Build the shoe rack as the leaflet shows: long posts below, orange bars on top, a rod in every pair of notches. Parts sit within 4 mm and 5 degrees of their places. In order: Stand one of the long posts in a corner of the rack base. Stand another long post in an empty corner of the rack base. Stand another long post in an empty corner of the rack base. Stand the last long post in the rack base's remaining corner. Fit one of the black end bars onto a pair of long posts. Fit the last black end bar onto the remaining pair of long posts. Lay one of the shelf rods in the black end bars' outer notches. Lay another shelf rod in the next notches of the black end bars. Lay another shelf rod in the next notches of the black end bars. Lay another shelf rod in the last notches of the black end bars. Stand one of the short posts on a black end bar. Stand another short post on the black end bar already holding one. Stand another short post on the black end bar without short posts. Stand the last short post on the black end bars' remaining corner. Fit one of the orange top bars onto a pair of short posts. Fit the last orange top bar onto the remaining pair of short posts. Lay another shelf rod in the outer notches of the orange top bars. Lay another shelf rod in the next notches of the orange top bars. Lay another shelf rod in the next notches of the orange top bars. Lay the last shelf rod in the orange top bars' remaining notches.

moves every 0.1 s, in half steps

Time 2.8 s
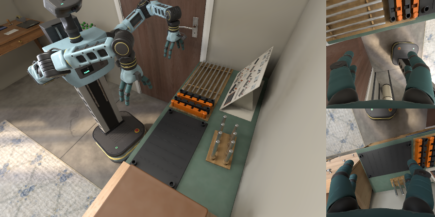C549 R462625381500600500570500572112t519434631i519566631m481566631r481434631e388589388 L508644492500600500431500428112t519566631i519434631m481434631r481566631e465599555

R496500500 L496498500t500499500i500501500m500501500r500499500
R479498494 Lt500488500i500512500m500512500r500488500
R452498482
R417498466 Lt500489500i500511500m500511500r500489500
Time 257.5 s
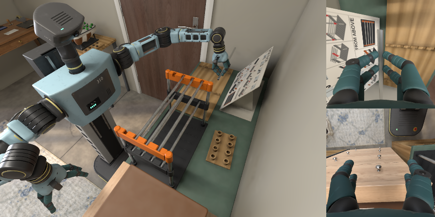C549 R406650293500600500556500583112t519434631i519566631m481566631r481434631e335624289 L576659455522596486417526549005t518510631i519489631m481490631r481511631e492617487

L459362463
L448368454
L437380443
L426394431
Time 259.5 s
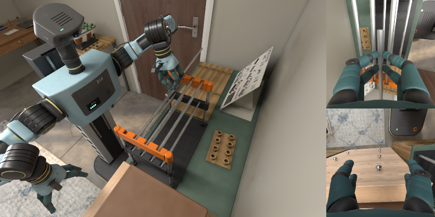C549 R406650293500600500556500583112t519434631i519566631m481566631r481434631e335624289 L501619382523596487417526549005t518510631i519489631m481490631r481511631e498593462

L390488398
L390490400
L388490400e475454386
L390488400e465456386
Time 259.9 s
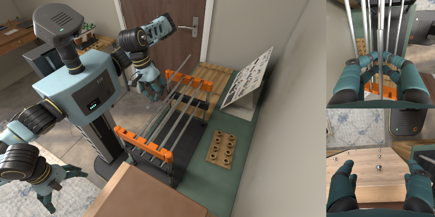C549 R406650293500600500556500583112t519434631i519566631m481566631r481434631e335624289 L483617365523597487417526549005t518510631i519489631m481490631r481511631e496585444

L390490400498502502500e455460385
L392496404e449468388
L410520421
L433542443
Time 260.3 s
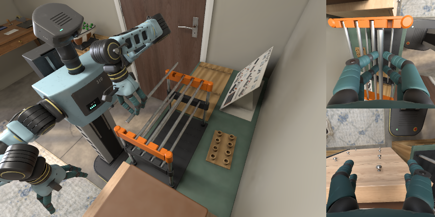C549 R406650293500600500556500583112t519434631i519566631m481566631r481434631e335624289 L468617351522597487417526549005t518510631i519489631m481490631r481511631e488579426

L463542469
L483526487
hold
hold
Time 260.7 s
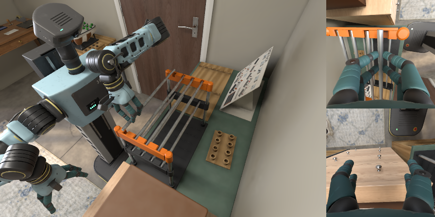C549 R406650293500600500555500583112t519434631i519566631m481566631r481434631e335624289 L463622347522597486417526549005t518510631i519489631m481490631r481511631e487580421

hold
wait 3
L500498506
hold
hold
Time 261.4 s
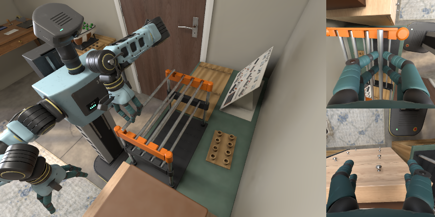C549 R406650293500600500556500583112t519434631i519566631m481566631r481434631e335624289 L463622347522597486417526549005t518510631i519489631m481490631r481511631e487580421

hold
hold
L498508504
L498514506500502500500
L498518506i500524487m500522488r500477487
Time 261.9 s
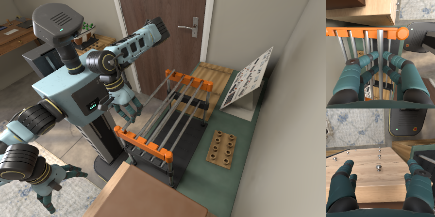C549 R406650293500600500556500583112t519434631i519566631m481566631r481434631e335624289 L463623347522597486417526549005t518510631i519489631m481490631r481511631e488580421

L498518506
L500516506
L501514508
L501514508
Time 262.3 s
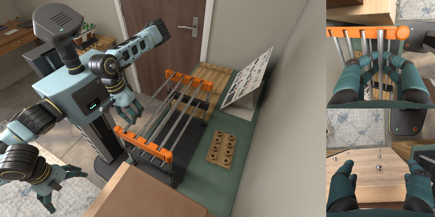C549 R406650293500600500556500583112t519434631i519566631m481566631r481434631e335624289 L463626347521597486417526550005t518510631i519489631m481490631r481511631e489582422

L500516506502500498500
L500518504504500498500
L500520502
L498520502504500498500
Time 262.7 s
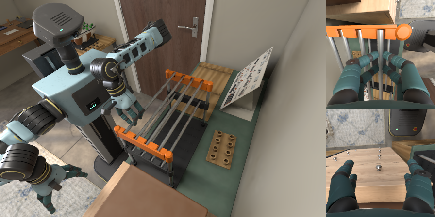C549 R406650293500600500556500583112t519434631i519566631m481566631r481434631e335624289 L464629348522597487417526550005t518510631i519489631m481490631r481511631e489582421

L498518502504500498500
hold
hold
L500504504
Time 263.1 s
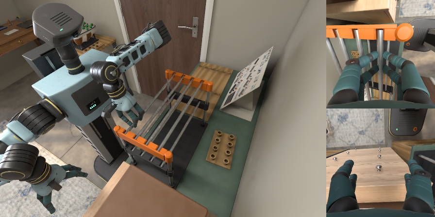C549 R406650293500600500556500583112t519434631i519566631m481566631r481434631e335624289 L463631348523597488418526551005t518510631i519489631m481489631r481511631e489583420

Lt500487495m500522489
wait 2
Lt500493497i500513494m500512495r500488494
Lt500500499i500499500m500500499r500501500
Lt500502500i500498500m500498500r500502500
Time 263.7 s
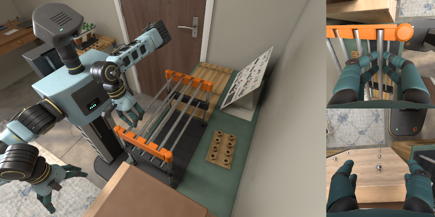C549 R406650293500600500556500583112t519434631i519566631m481566631r481434631e335624289 L463631348523597488418526551007t518511631i519488631m481488631r481512631e489583420

Lt500504500i500496500m500496500r500504500
Lt500511501i500491500m500490500r500510500
Lt500514500i500487499m500485499r500514500
Lt500510500i500491499m500490499r500510500
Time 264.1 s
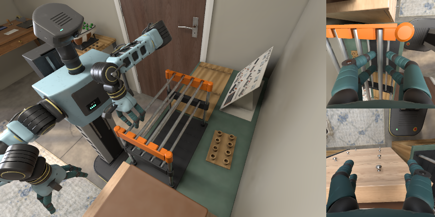C549 R406650293500600500556500583112t519434631i519566631m481566631r481434631e335624289 L464632348523597489418525551025t518521631i519480631m481480631r481520631e489583420

Lt500504500i500495500m500495500r500505500
hold
hold
L496488504
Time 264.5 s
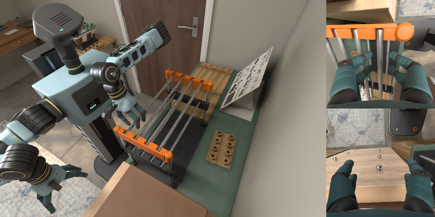C549 R406650293500600500556500583112t519434631i519566631m481566631r481434631e335624289 L463632348523597489418525551034t518525631i519475631m481474631r481525631e489583420

L492468507
L493446515
L498428526e488472521
L513420541
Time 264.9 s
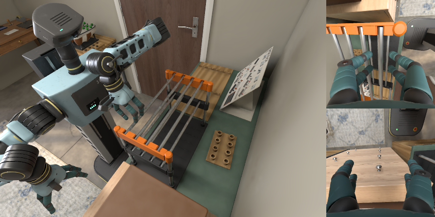C549 R406650293500600500556500583112t519434631i519566631m481566631r481434631e335624289 L463623350523597489418526551034t518525631i519475631m481474631r481525631e488581421

L531420558
L546424571
L554428576e512490571
L550436570e502482572
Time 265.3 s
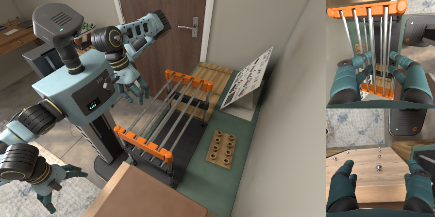C549 R406650293500600500555500583112t519434631i519566631m481566631r481434631e335624289 L470610361523597488418526551034t518525631i519475631m481474631r481525631e490578432

L541446559e495480561
L527462542e493486543
hold
hold
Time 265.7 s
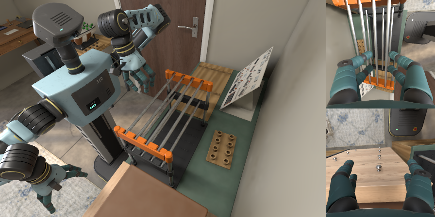C549 R406650293500600500555500583112t519434631i519566631m481566631r481434631e335624289 L475604367523597488418526551034t518525631i519475631m481474631r481525631e489575441

L502498504
hold
hold
hold
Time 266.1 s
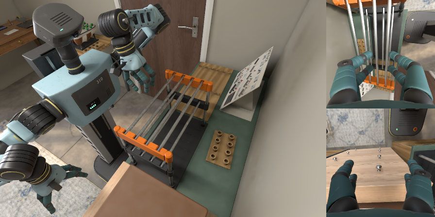C549 R406650293500600500556500583112t519434631i519566631m481566631r481434631e335624289 L475604367523597489418525551034t518525631i519475631m481474631r481525631e489575441

hold
hold
hold
hold
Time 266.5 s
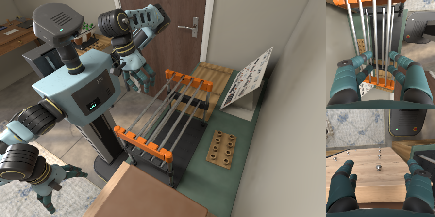C549 R406650293500600500556500583112t519434631i519566631m481566631r481434631e335624289 L475604367523597489418525551034t518525631i519475631m481474631r481525631e489575441

done
